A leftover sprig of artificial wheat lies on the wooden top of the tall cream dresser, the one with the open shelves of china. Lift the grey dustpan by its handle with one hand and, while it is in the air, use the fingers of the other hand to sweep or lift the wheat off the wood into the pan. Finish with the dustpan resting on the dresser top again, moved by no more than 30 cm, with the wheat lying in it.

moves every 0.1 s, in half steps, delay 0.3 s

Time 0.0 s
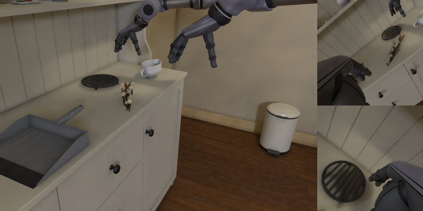C525 R470577558500600500409500541096t515488623i526605624m505606625r484606622l460602603e573509549 L533553444500600500591500459096t515512623i526395624m505394625r484394622l460398603e621490389

hold
B499505503
B498517511
B495533521
B493546528
B492551531
B493549530
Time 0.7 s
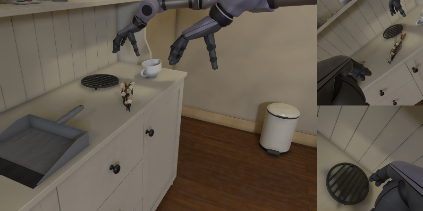C525 R468577551500600500408500539096t515488623i526605624m505606625r484606622l460602603e572509545 L533554439500600500592500461096t515512623i526395624m505394625r484394622l460398603e622490387

B494542526
B496529518
B498511508
hold
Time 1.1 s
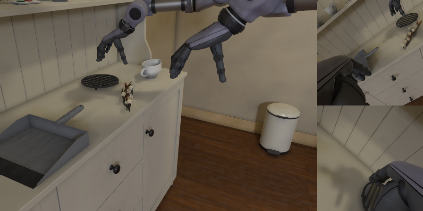C525 R459577520500600500405500532096t515488623i526605624m505606625r484606622l460602603e562509521 L532553413500600500595500469096t515512623i526395624m505394625r484394622l460398603e626490368

hold
hold
hold
hold
